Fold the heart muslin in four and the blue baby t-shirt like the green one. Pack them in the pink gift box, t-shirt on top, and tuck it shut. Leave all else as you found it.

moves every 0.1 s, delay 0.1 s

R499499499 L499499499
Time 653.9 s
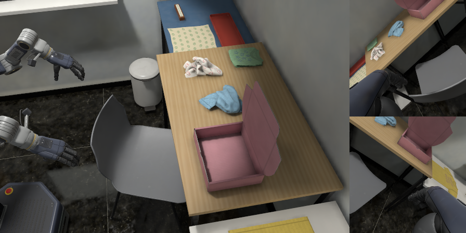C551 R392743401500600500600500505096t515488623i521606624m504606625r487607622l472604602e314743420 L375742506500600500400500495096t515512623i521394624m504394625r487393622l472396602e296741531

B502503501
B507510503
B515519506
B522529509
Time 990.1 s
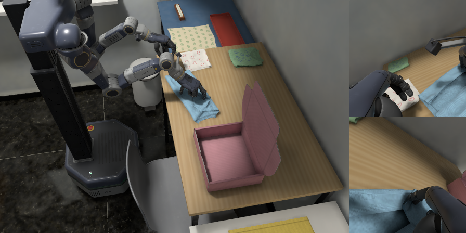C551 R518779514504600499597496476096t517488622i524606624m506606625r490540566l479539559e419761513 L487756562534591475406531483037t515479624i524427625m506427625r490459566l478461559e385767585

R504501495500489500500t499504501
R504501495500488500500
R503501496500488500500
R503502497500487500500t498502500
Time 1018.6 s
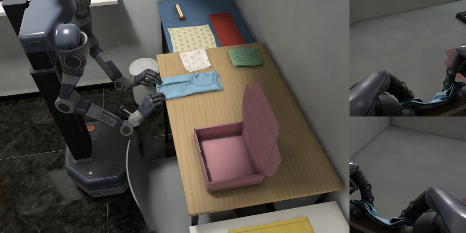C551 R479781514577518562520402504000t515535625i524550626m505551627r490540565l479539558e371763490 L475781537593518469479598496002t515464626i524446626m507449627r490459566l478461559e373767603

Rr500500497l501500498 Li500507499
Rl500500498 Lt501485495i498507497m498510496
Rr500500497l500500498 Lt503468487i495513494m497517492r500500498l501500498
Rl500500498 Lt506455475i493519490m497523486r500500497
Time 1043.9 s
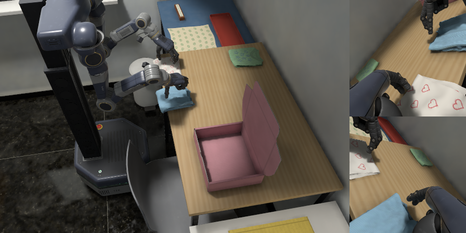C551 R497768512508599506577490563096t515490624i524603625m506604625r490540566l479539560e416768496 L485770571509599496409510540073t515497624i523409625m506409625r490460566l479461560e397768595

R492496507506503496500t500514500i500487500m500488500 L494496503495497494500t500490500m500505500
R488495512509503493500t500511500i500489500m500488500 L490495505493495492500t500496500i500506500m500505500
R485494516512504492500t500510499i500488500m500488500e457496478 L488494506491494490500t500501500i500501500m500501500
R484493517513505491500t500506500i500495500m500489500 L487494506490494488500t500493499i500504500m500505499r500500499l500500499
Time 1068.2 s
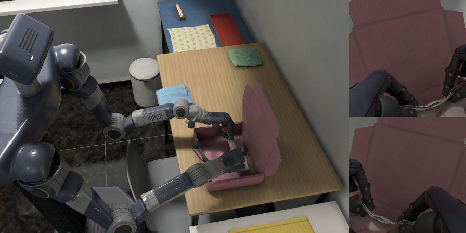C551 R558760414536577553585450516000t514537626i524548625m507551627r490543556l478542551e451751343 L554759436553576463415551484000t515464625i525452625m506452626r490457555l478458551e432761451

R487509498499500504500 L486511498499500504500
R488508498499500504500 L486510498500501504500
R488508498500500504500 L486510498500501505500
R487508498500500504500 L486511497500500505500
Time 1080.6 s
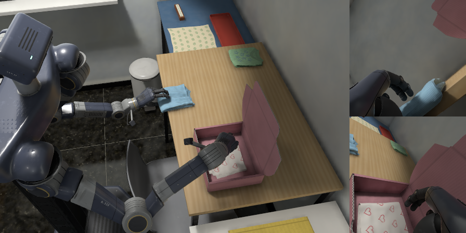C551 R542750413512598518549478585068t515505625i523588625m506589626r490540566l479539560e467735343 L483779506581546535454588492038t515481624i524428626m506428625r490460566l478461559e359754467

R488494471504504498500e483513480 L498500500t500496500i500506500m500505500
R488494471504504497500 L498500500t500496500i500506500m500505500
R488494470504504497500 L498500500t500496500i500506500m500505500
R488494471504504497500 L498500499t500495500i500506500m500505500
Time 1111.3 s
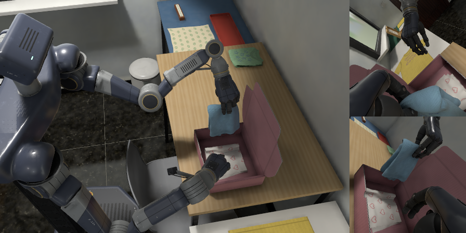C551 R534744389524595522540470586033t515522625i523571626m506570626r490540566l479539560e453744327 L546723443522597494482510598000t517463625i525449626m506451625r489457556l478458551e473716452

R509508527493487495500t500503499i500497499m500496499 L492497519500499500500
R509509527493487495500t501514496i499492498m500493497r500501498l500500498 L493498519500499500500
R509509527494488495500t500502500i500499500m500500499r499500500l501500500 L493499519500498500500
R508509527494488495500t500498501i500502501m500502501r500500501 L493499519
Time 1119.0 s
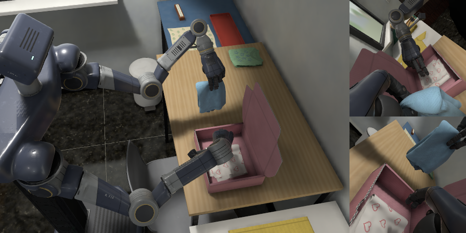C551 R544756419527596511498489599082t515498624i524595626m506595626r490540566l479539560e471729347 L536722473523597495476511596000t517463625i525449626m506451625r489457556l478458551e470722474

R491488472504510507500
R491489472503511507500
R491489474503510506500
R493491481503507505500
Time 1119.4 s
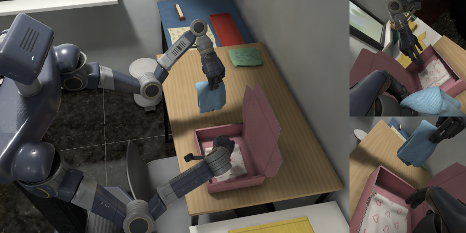C551 R540751407518597513515484598082t515498624i524595626m506595626r490540566l479539560e468732338 L536722472523597495476511596000t517463625i525449626m506451625r489457556l478458551e470722474

R495495488502505504500
R498497494
hold
hold
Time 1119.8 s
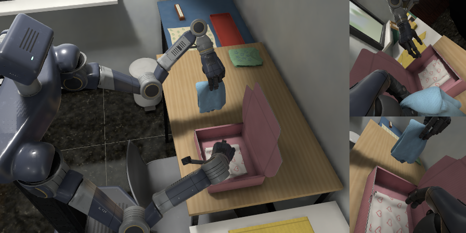C551 R539748401514598515524482595082t515498624i524595626m506595626r490540566l479539560e466733335 L536722472523597495476511596000t517463625i525449626m506451625r489457556l478458551e470722474

R498500500
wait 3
R499499500
R498499498500501500500 L499499498501500500500
R496498493502503499500 L501499493
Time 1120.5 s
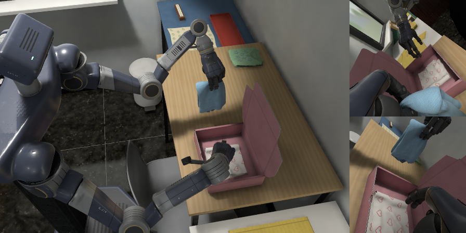C551 R538748401514598514524483596082t515498624i524595626m506595626r490540566l479539560e466733335 L536722472523597495476511596000t517463625i525449626m506451625r489457556l478458551e470722474

R494496488503505499500 L503499486501501500500
R492494482505508499500 L504499479502502500500
R491494479506510500500 L506499476503502500500
R490494478506510500500e482513487 L506499476
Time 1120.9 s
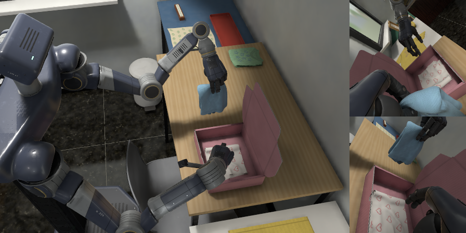C551 R537747396516597518531478593082t515498624i524595626m506595626r490540566l479539560e462737331 L537722467523597496477509597000t517463625i525449626m506451625r489457556l478458551e471722471

R490494478506510499500e481512488 L506499476502501500500
R490494479506510499500 L506499476502502501500
R490494479506510500500 L506499476502502500500
R490494479505510500500 L506499476503501500500
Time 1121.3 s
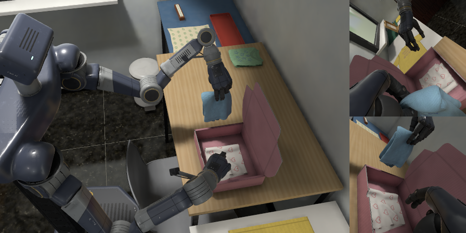C551 R533745387520595524544469584082t515498624i524595626m506595626r490540566l479539560e453743326 L541722457521598499479505598000t517463625i525449626m506451625r489457556l478458551e472720466

R490494479505510499500 L506500477503501500500
R490494479506510499500 L506502477503502500500
R491495481505509500500 L506507479504502501500
R493496486503506500500 L505513483506501501500
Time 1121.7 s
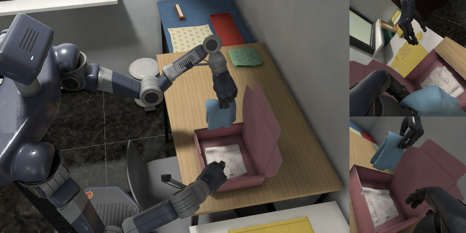C551 R530742377525592529556462573082t515498624i524595626m506595626r490540566l479539560e444749325 L544723447521598503482501598000t517463625i525449626m506451625r489457556l478458551e473718462

R496497492502504500500 L503518487507500501500
L502522491507500501500
L501523494506500500500
R498500501 L499524496505500500500
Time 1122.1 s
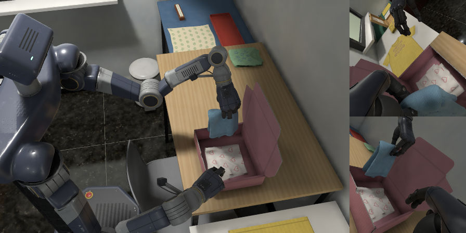C551 R528741373527591530561459568082t515498624i524595626m506595626r490540566l479539560e441751325 L547730441519597513482490598000t517463625i525449626m506451625r489457556l478458551e473718458

L499521498505500500500
L499515499
L499509499502500500500
R499499501 L498504500
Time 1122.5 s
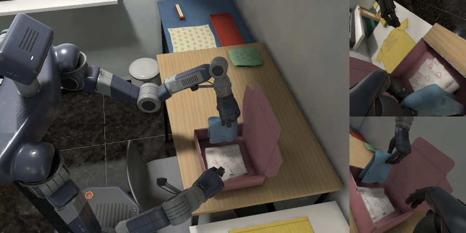C551 R528741373527591530561460568082t515498624i524595626m506595626r490540566l479539560e441752325 L547739439518596519483484597000t517463625i525449626m506451625r489457556l478458551e471722457

hold
hold
hold
hold
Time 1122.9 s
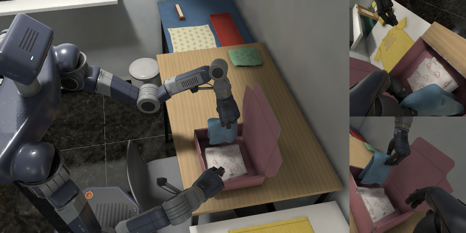C551 R528741373527592530561460568082t515498624i524595626m506595626r490540566l479539560e441751325 L547741439518596521483483597000t517463625i525449626m506451625r489457556l478458551e471723457

hold
L499499501
hold
hold
L498499501
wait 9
L499501497
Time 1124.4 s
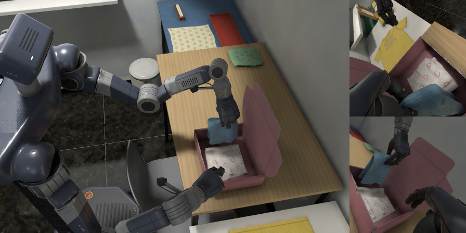C551 R528741373527592530561460568082t515498624i524595626m506595626r490540566l479539560e441751325 L547741440518596520483483597000t517463625i525449626m506451625r489457556l478458551e471723457

L500503493501500501500
L500506491502500501500
L501507490502500500500
L500511491503500500500
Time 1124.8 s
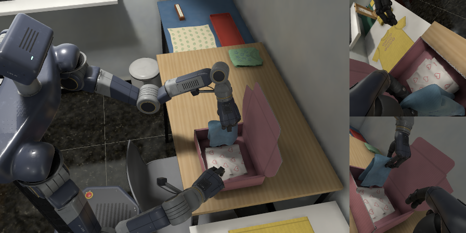C551 R528741373527592530561460568082t515498624i524595626m506595626r490540566l479539560e441751325 L547743437517596522483481597000t517463625i525449626m506451625r489457556l478458551e471723456

L499512492503500499500
L500512492503500499500
L500510491
L500509490502500500500
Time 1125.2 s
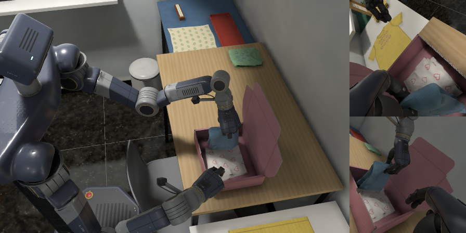C551 R528741373527592530561460568082t515498624i524595626m506595626r490540566l479539560e441751325 L548748433517595526483477596000t517463625i525449626m506451625r489457556l478458551e470724454

L500509489502500500500
L501509489502500500500
L501509490
L500509490501501499500
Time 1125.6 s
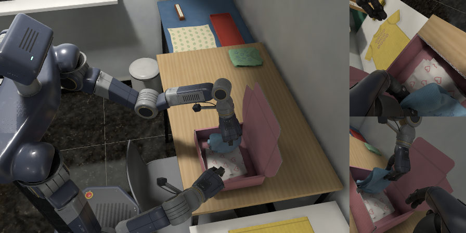C551 R528741373527592530561460568082t515498624i524595626m506595626r490540566l479539560e441751325 L549752428517594529483474595000t517463625i525449626m506451625r489457556l478458551e470724451

L500509489502501499500
L500509489502500500500
L500509490
L500509490501500500500
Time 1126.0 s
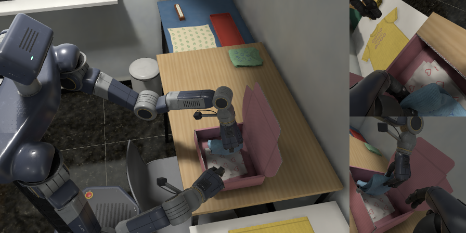C551 R528741373527592530561460568082t515498624i524595626m506595626r490540566l479539560e441751325 L550756423517593531483472594000t517463625i525449626m506451625r489457556l478458551e469724449

L500509490
L501508490501500499500
L501509489
L500509489
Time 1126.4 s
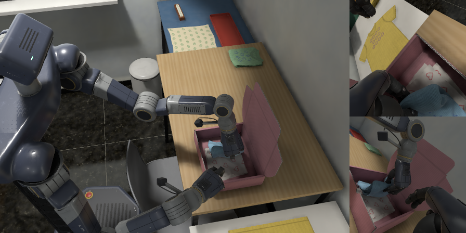C551 R528741373527592530561460568082t515498624i524595626m506595626r490540566l479539560e441751325 L551761418518593533483470594000t517463625i525449626m506451625r489457556l478458551e469723447

L500509490501500499500
L500509490
L500508489
L500508490
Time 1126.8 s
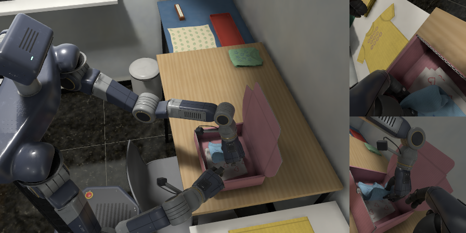C551 R528741373527592530561460568082t515498624i524595626m506595626r490540566l479539560e441751325 L552765413518592534483469594000t517463625i525449626m506451625r489457556l478458551e469722444

L500508491
L499506493
L499503496
L499501499
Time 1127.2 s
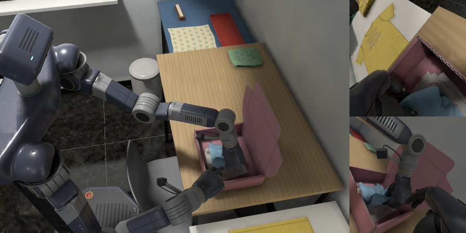C551 R528741373527591530561460568082t515498624i524595626m506595626r490540566l479539560e441751325 L552769409518592534483469594000t517463625i525449626m506451625r489457556l478458551e470720442

hold
L498499501
hold
hold
hold
hold
L498499502
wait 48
L498499501498501499500t503463480i493519490m498515489r500501501l500500501
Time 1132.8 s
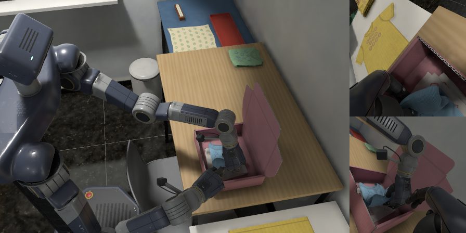C551 R528741373527591530561460568082t515498624i524595626m506595626r490540566l479539560e441751325 L553769409518592534483469594000t517463625i525449626m506451625r489457556l478458551e470719441

L498498501495501499500t500484493i498503498m500499497r500500503
L498498502494500499500t498509499i500485500m500481500r500502505l501502505
L498498502495500499500t498517500i499481500m500480500r500502508l501502507
L498498501495500499500t498520500i499480499m499479500l501502506
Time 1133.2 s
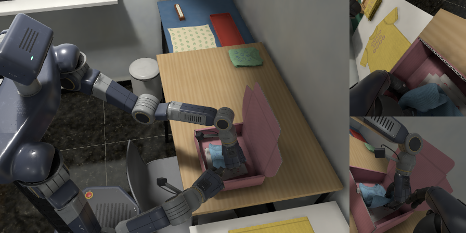C551 R528741373527591530561460568082t515498624i524595626m506595626r490540566l479539560e441751325 L552768409520594528483476595010t516465623i525441626m507440625r490458560l478460554e469722443

L498498501494500499500t499512500i499488499m500490500r500501505l500501504
L499498501494500499500t500504500i499496499m500497500r500500502l500500502
L499499502495500499500t500499501i500501500
L498498501495500499500
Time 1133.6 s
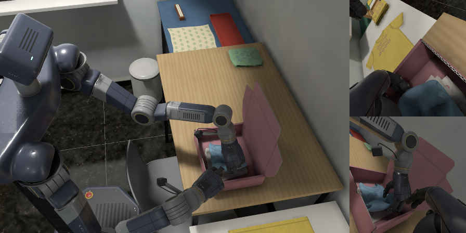C551 R528741373527591530561460568082t515498624i524595626m506595626r490540566l479539560e441751325 L553768409521596520483484597040t515481624i524426625m506426625r490460566l478461559e467726444

L498498501495500499500t500499500
L498499501496500500500
hold
hold
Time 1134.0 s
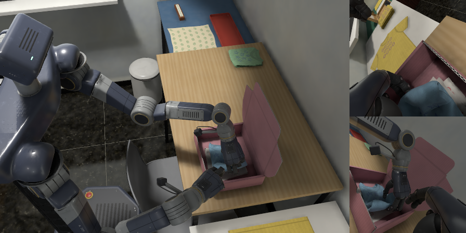C551 R528741373527591530561460568082t515498624i524595626m506595626r490540566l479539560e441751325 L552768409522597514482490598038t515479624i524427625m506426625r490459566l478461560e466728445

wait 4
L499499499497500499500
L499500498493500499500
L499500498490500498500
L499500498488500498500
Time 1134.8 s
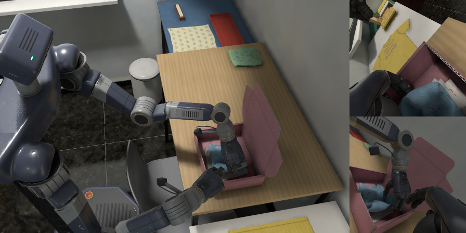C551 R528741373527591530561460568082t515498624i524595626m506595626r490540566l479539560e441751325 L553768408523597509483495598038t515479624i524427625m506426625r490459566l478461560e466729446

L499499498487500498500
L499499498487500498500
L500497498487500498500
L499496498487500498500
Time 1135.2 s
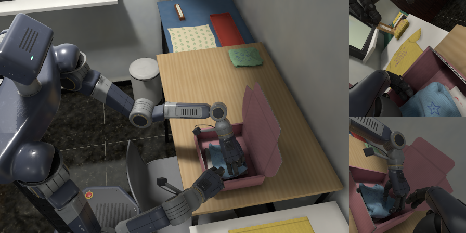C551 R528741373527592530561460568082t515498624i524595626m506595626r490540566l479539560e441751325 L553768406526596491483514598038t515479624i524427625m506426625r490459566l478461560e463734447

L498490499489499499500
L498485500491499500500
L497481502493498501500
L496481504495498501500
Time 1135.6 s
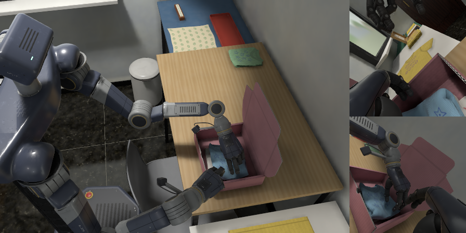C551 R528741373527592530561460568082t515498624i524595626m506595626r490540566l479539560e441751325 L553764404528593476482530594038t515479624i524427625m506426625r490459566l478461560e462736447

L494484508498497502500
L492487512500495503500
L491489514500494503500
L491490515500494503500
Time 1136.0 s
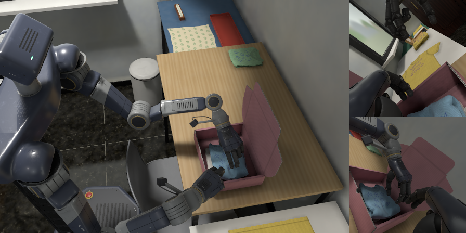C551 R528741373527591530561460568082t515498624i524595626m506595626r490540566l479539560e441751325 L551757407527593473476533591038t515479624i524427625m506426625r490459566l478461560e461738448

L490491516501494503500
L490490516501494503500
L490491515501494503500
L491491515501494503500
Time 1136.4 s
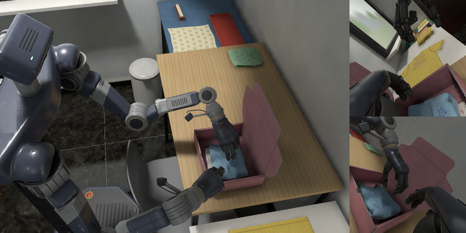C551 R528741373527592530561460568082t515498624i524595626m506595626r490540566l479539560e441751325 L547753414525594476466531589038t515479624i524427625m506426625r490459566l478461560e458742449

L491491515501494503500
L491491515501494503500
L493493511501496502500
L495496507501498501500
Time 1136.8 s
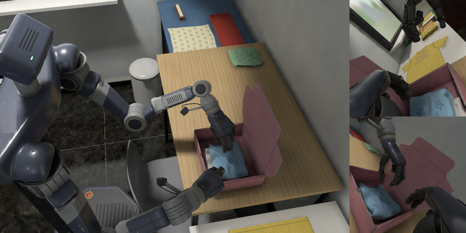C551 R528741373527592530561460568082t515498624i524595626m506595626r490540566l479539560e441751325 L543749420523595480457529586038t515479624i524427625m506426625r490459566l478461560e456744450

L497497504500499501500
hold
hold
hold
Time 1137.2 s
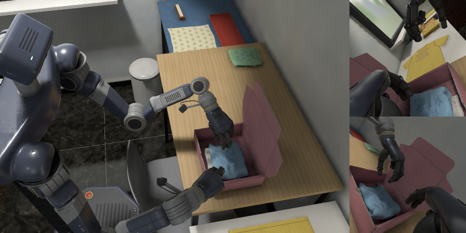C551 R528741373527592530561460568082t515498624i524595626m506595626r490540566l479539560e441751325 L542748422522596481455528585038t515479624i524427625m506426625r490459566l478461560e456744451

hold
hold
L499500500
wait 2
L499499500
hold
L499498500500499500500t500505500i500495500m500496500
L499494501499496499500
L499489501498492499500
